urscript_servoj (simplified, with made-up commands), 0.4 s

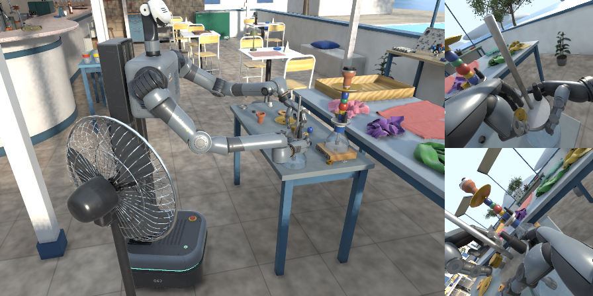R joints 35 9 -12 58 95 -42 11, 698 29 846, -6 99 -9, 99 5 -12, 80, tips 16 -5 124, 28 99 124, 6 83 124, -16 87 121. L joints 46 31 -38 85 44 -64 37, 692 65 891, -6 -26 -96, -98 22 0, 30, tips 17 -22 123, 25 -68 124, 6 -70 124, -13 -40 63. Torso joints 621. Base. Camera 456 -1365 1492, -7 89 -45, 100 8 -1
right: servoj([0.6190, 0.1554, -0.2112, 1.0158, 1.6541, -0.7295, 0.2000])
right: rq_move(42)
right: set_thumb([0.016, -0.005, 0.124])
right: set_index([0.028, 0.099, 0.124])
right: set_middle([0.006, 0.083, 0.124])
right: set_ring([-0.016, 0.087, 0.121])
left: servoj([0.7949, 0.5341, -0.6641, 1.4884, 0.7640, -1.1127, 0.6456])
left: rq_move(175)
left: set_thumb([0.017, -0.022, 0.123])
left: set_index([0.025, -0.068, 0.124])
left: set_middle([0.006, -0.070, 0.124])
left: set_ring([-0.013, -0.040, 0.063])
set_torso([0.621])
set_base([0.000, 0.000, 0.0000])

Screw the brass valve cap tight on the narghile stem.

right: servoj([0.6235, 0.1560, -0.2086, 1.0000, 1.6566, -0.7358, 0.1965])
right: rq_move(81)
right: set_thumb([0.016, 0.016, 0.127])
right: set_index([0.026, 0.075, 0.125])
right: set_middle([0.006, 0.083, 0.125])
left: servoj([0.7804, 0.3674, -0.7301, 1.4765, 0.2058, -1.4471, 1.4791])
left: rq_move(187)
left: set_thumb([0.017, -0.027, 0.124])
left: set_index([0.025, -0.065, 0.125])
left: set_middle([0.006, -0.066, 0.124])
left: set_ring([-0.013, -0.040, 0.066])
set_torso([0.620])
